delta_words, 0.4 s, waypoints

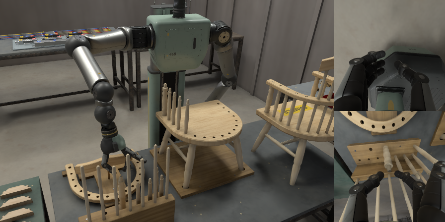R -166 748 875, 19 96 -18, 89 -9 44, 23, tips 0 -22 145, 23 99 132, 0 20 147, -23 101 131. L 289 1244 1816, -2 100 -1, 33 0 -94, 20, tips 0 20 145, 23 -18 146, 0 -18 146, -23 -18 146. Base. Camera 1566, 1 48 88, 100 -3 0

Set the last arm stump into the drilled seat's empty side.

R right 4 down 18 near 6 tipnear 1 open 1t500501500i500503496m500500500r500503498 L right 0 tipaway 0 open 1t500500500i500499500m500499500r500499500 B500500500
